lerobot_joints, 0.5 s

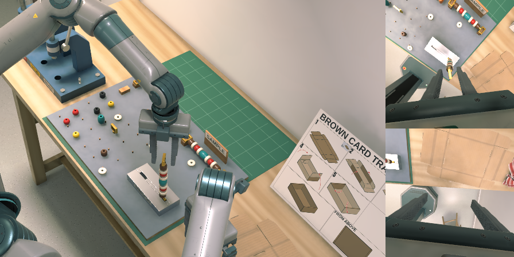R joints 111 73 -88 116 -74 108 -135, 463 -440 272, 0 0 -100, 0 -100 0, 128. L joints 122 -1 -115 88 -55 69 127, 550 -108 220, 0 0 -100, 78 -63 0, 41. Torso joints 673. Base. Camera -8 -986 1480, 40 54 -74, 84 -54 5
{"right_j1.pos": 111.5, "right_j2.pos": 73.4, "right_j3.pos": -87.8, "right_j4.pos": 116.0, "right_j5.pos": -74.1, "right_j6.pos": 107.5, "right_j7.pos": -134.8, "right_grip.pos": 100, "left_j1.pos": 121.8, "left_j2.pos": -1.3, "left_j3.pos": -114.8, "left_j4.pos": 88.0, "left_j5.pos": -54.8, "left_j6.pos": 69.5, "left_j7.pos": 126.8, "left_grip.pos": 32, "t1.pos": 673.2, "forward.pos": 0.0, "left.pos": 0.0, "turn_left.pos": 0.0}

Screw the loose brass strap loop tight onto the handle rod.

{"right_j1.pos": 111.5, "right_j2.pos": 73.5, "right_j3.pos": -87.8, "right_j4.pos": 116.0, "right_j5.pos": -74.1, "right_j6.pos": 107.5, "right_j7.pos": -134.8, "right_grip.pos": 100, "left_j1.pos": 121.8, "left_j2.pos": -1.3, "left_j3.pos": -114.7, "left_j4.pos": 88.0, "left_j5.pos": -54.8, "left_j6.pos": 69.6, "left_j7.pos": 126.8, "left_grip.pos": 1, "t1.pos": 673.2, "forward.pos": 0.1, "left.pos": -0.1, "turn_left.pos": 0.0}
